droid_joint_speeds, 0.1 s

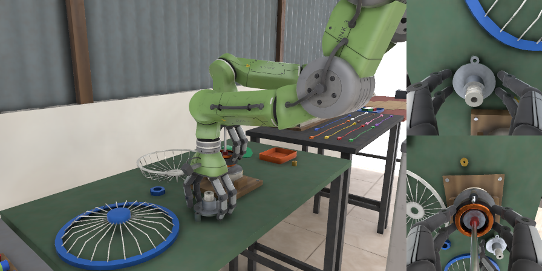R joints -31 -17 52 62 139 120 -9, 409 5 865, 0 0 -100, -100 1 0, 62, tips 19 -39 146, 18 39 147, -18 41 147, -18 -42 147. L joints -5 -40 47 77 149 101 -26, 330 175 781, 0 0 -100, 100 0 0, 84, tips 18 50 146, 18 -49 146, -18 -50 146, -18 50 146. Torso joints 805. Base. Camera -148 732 1143, 65 -73 -23, -75 -66 -1

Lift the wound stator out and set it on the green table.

[-0.01, -0.04, 0.08, 0.02, -0.06, 0.10, -0.05, 0.63, 0.000, 0.000, 0.000, 0.000, 0.000, 0.000, 0.000, 0.000, 0.000, 0.000, 0.000, 0.000, 0.00, 0.00, 0.00, 0.00, 0.00, 0.00, 0.00, 0.33, 0.000, 0.000, 0.000, 0.000, 0.000, 0.000, 0.000, 0.000, 0.000, 0.000, 0.000, 0.000, 0.001, 0.000, 0.000, 0.00]
